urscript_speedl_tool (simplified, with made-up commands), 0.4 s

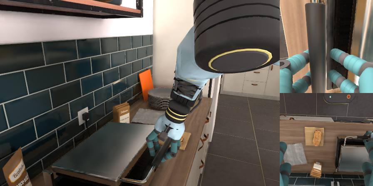R 261 -16 728, 0 100 0, -37 0 -93, 112, tips 19 -66 131, 19 66 131, -19 66 131, -19 -66 131. L 59 367 523, -29 95 14, -86 -32 40, 16, tips 19 13 131, 19 -20 133, -19 -19 132, -19 10 130. Camera 540, 0 31 95, 100 1 0

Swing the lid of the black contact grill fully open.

right: speedl(in_tool([0.002, 0.000, -0.001, 0.00, 0.00, 0.00]), a=5)
right: rq_move(0)
right: set_thumb([0.000, 0.000, 0.000])
right: set_index([0.000, 0.000, 0.000])
right: set_middle([0.000, 0.000, 0.000])
right: set_ring([0.000, 0.000, 0.000])
left: speedl(in_tool([-0.001, 0.151, -0.136, -0.30, 0.01, 0.01]), a=5)
left: rq_move(227)
left: set_thumb([0.000, 0.000, 0.000])
left: set_index([0.000, 0.008, -0.001])
left: set_middle([0.000, 0.008, -0.001])
left: set_ring([0.000, 0.000, 0.000])
